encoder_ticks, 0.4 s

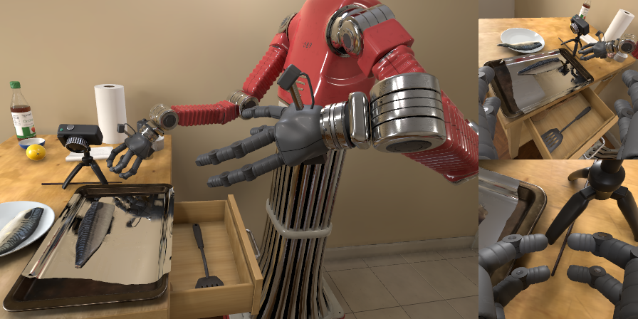R joints 32 -11 -27 60 -1 -48 99, 675 56 181, 67 27 -70, 37 -93 0, 17, tips 18 -17 131, 18 16 131, -18 16 131, -18 -16 131. L joints -24 50 50 100 -65 77 -134, 393 521 450, 68 -63 -37, -58 -78 25, 126, tips 18 74 147, 18 -74 147, -18 -74 147, -18 74 147. Torso joints 621. Camera 483 948 610, -21 -90 -39, -98 20 7
2416,1923,1745,2733,2034,1502,3175,17,18,-17,131,18,16,131,-18,16,131,-18,-16,131,1780,2616,2616,3185,1303,2925,520,126,18,74,147,18,-74,147,-18,-74,147,-18,74,147,621

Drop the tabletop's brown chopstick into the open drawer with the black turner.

2437,1914,1743,2683,2035,1517,3180,17,18,-17,131,18,16,131,-18,16,131,-18,-16,131,1780,2616,2616,3185,1303,2925,520,126,18,74,147,18,-74,147,-18,-74,147,-18,74,147,621
